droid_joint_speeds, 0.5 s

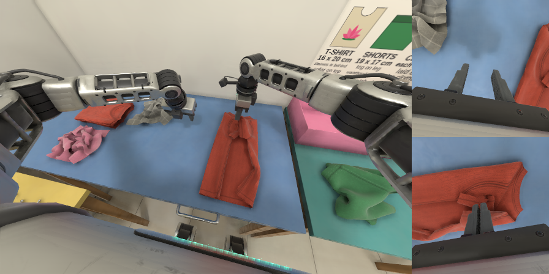R joints 82 4 -92 49 87 -81 -45, 559 -27 873, 0 4 -100, 100 0 0, 3. L joints 74 45 -88 103 58 -73 62, 508 187 875, 37 0 -93, 0 -100 0, 45. Torso joints 411. Base. Head 12 52. Camera 113 16 1277, 60 13 -79, 21 -98 0

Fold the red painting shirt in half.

[-0.19, -0.29, 0.02, -0.44, -0.06, 0.19, -0.14, 0.95, 0.00, 0.00, 0.00, 0.00, 0.00, 0.00, 0.00, 0.59, 0.000, 0.000, 0.000, 0.000, 0.00, 0.00]
